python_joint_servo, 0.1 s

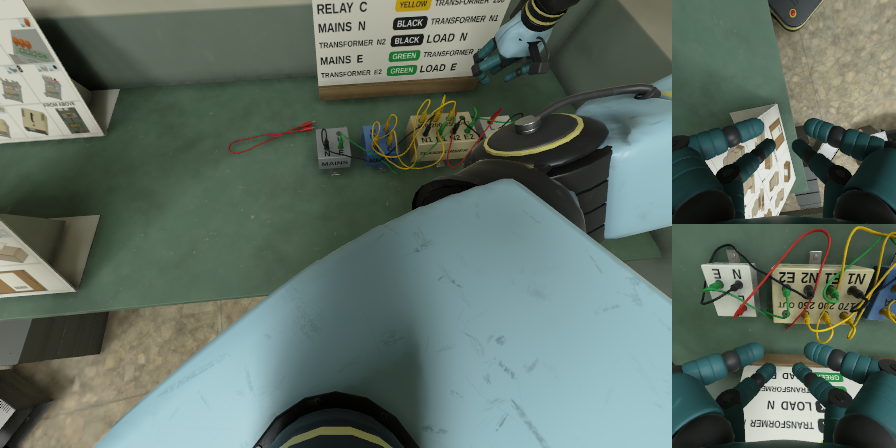R joints 47 128 -69 106 106 -58 -75, 268 -627 202, 16 -14 -98, 55 83 -3, 32, tips 19 -24 109, 19 24 109, -19 17 131, -19 -17 131. L joints 97 64 -74 98 96 -111 -12, 460 329 326, 0 0 -100, -67 74 0, 32, tips 19 24 109, 19 -24 109, -19 -17 131, -19 17 131. Torso joints 770. Base. Head -40 68. Camera 96 -38 595, 29 -24 -93, -64 -76 0
right.servo_j([0.814, 2.228, -1.203, 1.851, 1.846, -1.010, -1.308])
right.gripper.move(0.032)
right.move_thumb(0.019, -0.024, 0.109)
right.move_index(0.019, 0.024, 0.109)
right.move_middle(-0.019, 0.017, 0.131)
right.move_ring(-0.019, -0.017, 0.131)
left.servo_j([1.691, 1.118, -1.294, 1.709, 1.683, -1.945, -0.217])
left.gripper.move(0.032)
left.move_thumb(0.019, 0.024, 0.109)
left.move_index(0.019, -0.024, 0.109)
left.move_middle(-0.019, -0.017, 0.131)
left.move_ring(-0.019, 0.017, 0.131)
torso.move(0.770)
base.move(0.000, 0.000, 0.000)
head.move(-0.700, 1.180)

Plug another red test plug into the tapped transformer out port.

right.servo_j([0.685, 2.153, -1.067, 1.788, 1.836, -1.124, -0.810])
right.move_middle(-0.019, 0.016, 0.131)
left.move_middle(-0.019, -0.016, 0.131)
left.move_ring(-0.019, 0.016, 0.131)
